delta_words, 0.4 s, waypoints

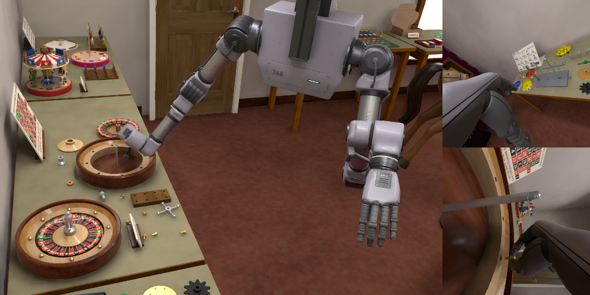R -320 1000 1710, 26 67 70, -82 -24 53, 0, tips 15 36 124, 21 57 126, 5 45 63, -12 43 56, -28 40 51. L 400 640 776, 6 98 -20, 38 16 91, 96, tips 15 12 123, 26 -105 124, 5 -106 125, -16 -106 122, -40 -102 103. Base. Camera 1078, 4 50 86, 100 -9 0

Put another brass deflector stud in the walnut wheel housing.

R left 2 down 7 near 2t503513495i499487494m500500500r500500500l500500500 B500500500
